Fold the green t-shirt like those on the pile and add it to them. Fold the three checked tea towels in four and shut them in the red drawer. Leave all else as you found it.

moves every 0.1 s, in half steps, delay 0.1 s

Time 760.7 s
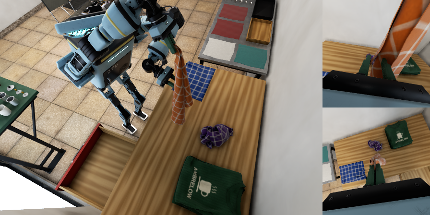C560 R508616383543587475455497411002e422613390 L519684389583528452450500413031e510638476

hold
hold
hold
hold
hold
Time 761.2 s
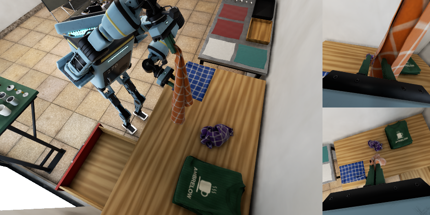C560 R508616383543587475455497411002e422613390 L519684390583528452450500413031e510638476

hold
hold
hold
hold
hold
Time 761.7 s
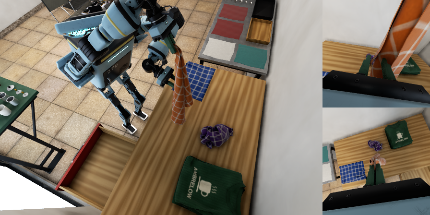C560 R508616383543587475455497411002e422613390 L519684390583528452450500413031e510638476

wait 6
L500500500500500500495
hold
L498500499500500500490
L498500499500500500493
L498500499500500500490
L498500499
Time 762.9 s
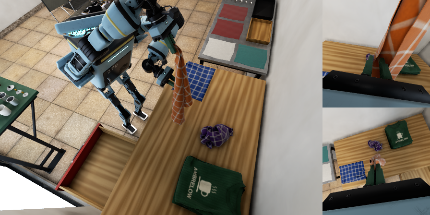C560 R508616383543587475455497411002e422613390 L519684389583528452450500413012e510638476

L498500499500500500497
L498500499
L500500497500500500495
L498500496
hold
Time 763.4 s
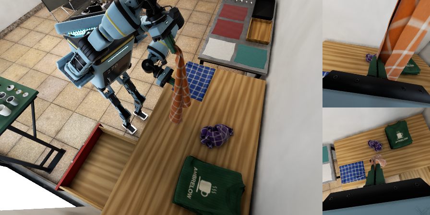C560 R508616383543587475455497411002e422613390 L519684389583528452450500413002e510638475

hold
L499500502
L496498509
L494494518
L492492524
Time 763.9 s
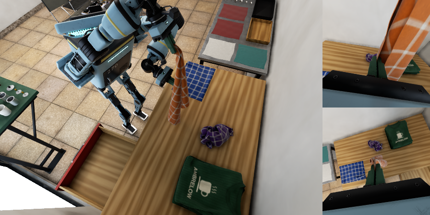C560 R508616383543587475455497411002e422613390 L518684390583528452450500413002e510638476

L492490529
L491490530
L490490527e500486517
L491492523e498486513
L493494520
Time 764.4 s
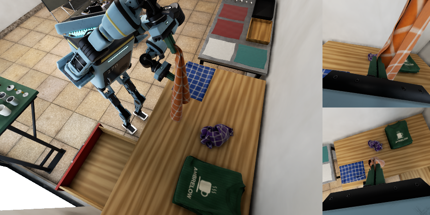C560 R508616383543587475455497411002e422613391 L515681397583528452450500413002e511635481

L496494512
hold
hold
hold
hold
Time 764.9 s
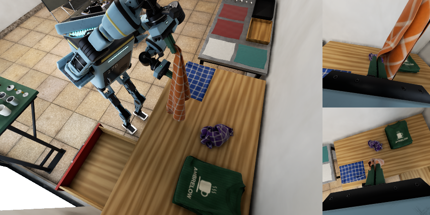C560 R508616383543587475455497411002e422613391 L514680400583528452450500413002e511634482

hold
hold
hold
hold
hold
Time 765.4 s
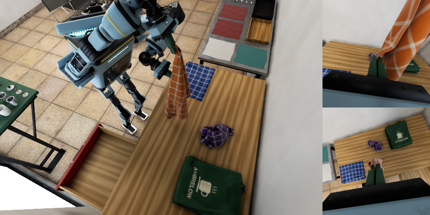C560 R508616383543587475455497411002e422613391 L514680400583528452450500413002e511634482

hold
hold
hold
hold
hold
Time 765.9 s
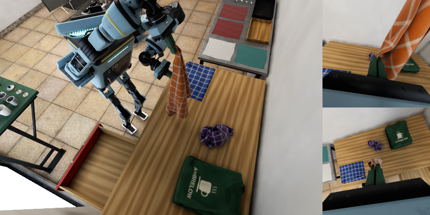C560 R508616383543587475455497411002e422613391 L514680400583528452450500413002e511634482

hold
hold
hold
hold
hold
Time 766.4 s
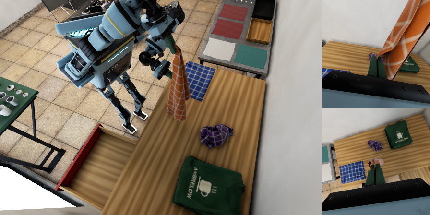C560 R508616383543587475455497411002e422613391 L514680400583528452450500413002e511634482

hold
hold
hold
hold
hold
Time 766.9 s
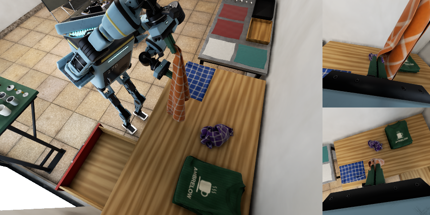C560 R508616383543587475455497411002e422613391 L514680400583528452450500413002e511634482

hold
hold
hold
hold
hold
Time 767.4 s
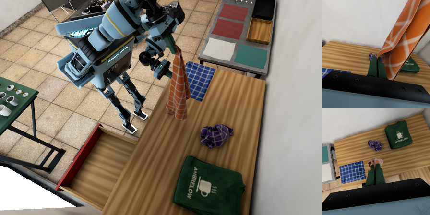C560 R508616383543587475455497411002e422613391 L514680400583528452450500413002e511634482

hold
hold
hold
hold
hold
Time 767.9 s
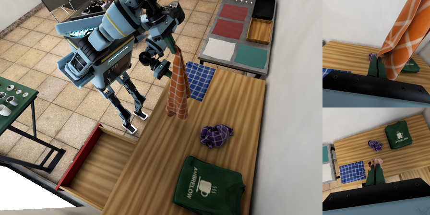C560 R508616383543587475455497411002e422613391 L514680400583528452450500413002e511634482

hold
hold
hold
hold
hold
hold
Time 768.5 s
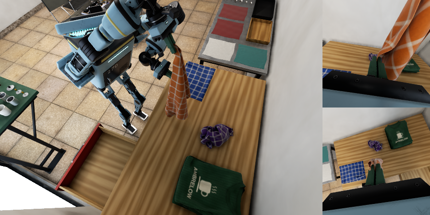C560 R508616383543587475455497411002e422613391 L514680400583528452450500413002e511634482

hold
hold
hold
hold
R495500496497496500500 L503494507504504501500
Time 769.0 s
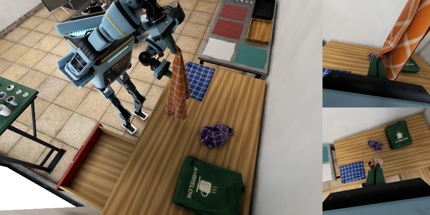C560 R508616383543587475455497411002e422613391 L514680400583528452450500413002e511634482

R489500492496492502500 L505488514509510501500
R485500489494488501500 L506484516510514503500
R485500489493486503500 L504482518512514504500
R485500487493486503500e477490474 L504482518514516505500
R483500486493486503500 L506480519514518505500
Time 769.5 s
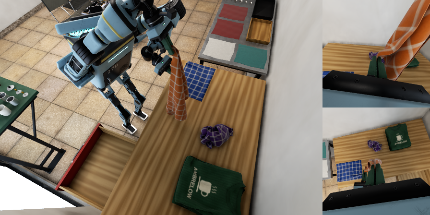C560 R506616381544586475462493408002e418612385 L516677403578533448443506418002e513631492

R482502484492484504500 L508480520515518503500
R481502486492482504500 L508478520516520504500
R479502485490482503500 L505476521518522506500
R477502484490482503500 L503476520518522506500e507508559
R477502481490480503500 L503474517518522506500e505512551
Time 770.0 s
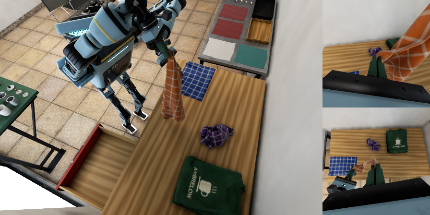C560 R501616376546585476478485404002e412611376 L517671409566545440428514432002e514628509

R477504481489480505500 L503474517518522506500e504514545
R475504480489480505500 L501472513518524506500e503514537
R474502481488480506500 L499472509521524505500e501506526
R472506480488480506500 L497470508523524499500e499502512
R471508479487480508500 L498468506524522495500e502502501
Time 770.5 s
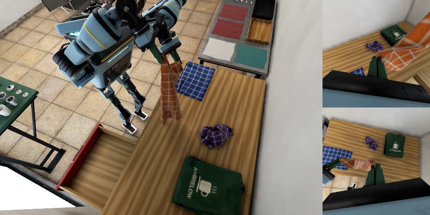C560 R494617371547585476497474404002e405611368 L518664413550560437415521452002e515632520

R471510479487480508500 L498470506525522493500
R471510479487480508500 L496468505525522493500
R471512479487480508500 L496468505525522493500e497492488
R470510481487480508500 L496468505523522492500e501500481
R471512479487480508500 L496470505525522493500
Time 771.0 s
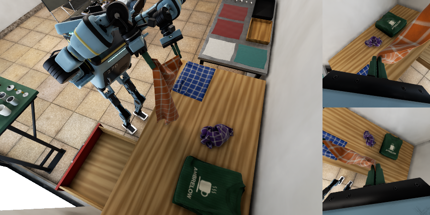C560 R486620366546585474517462409002e397613360 L517655414541571443409534478002e514630519

R471512479485480507500e465504477 L496470505525522493500
R471514479485480507500 L496468505523522492500
R471510479488482506500 L496468505523520492500
R474512478489482509500 L498470503523520492500
R475512480487482508500 L499472502521520491500
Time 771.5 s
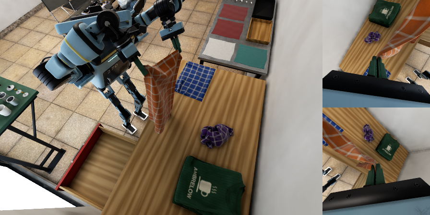C560 R477623360546584471536453420002e389615354 L516646416535581452409542505002e513626513

R475510480487482508500 L497472498519518487500e491486471
R477508481490484507500 L493472493516516484500e493492468
R478510482490486507500 L491472489514516483500e491490469
R480512480488486506500 L491474486513516485500
R480508483488486506500 L487474483513516485500
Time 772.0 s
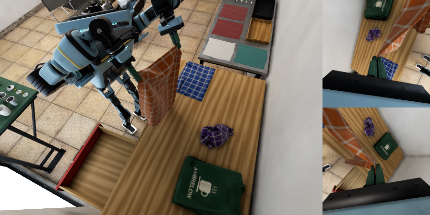C560 R471626354545584469552447432002e383618349 L515638414537584461418550529002e510623505

R480508483490486507500 L486476482512516487500
R482508484491488506500 L486478482511514488500
R484508484492488504500 L487478481511512488500
R488508486494490505500 L488482482510510490500
R488506489494492505500 L491484486507510490500
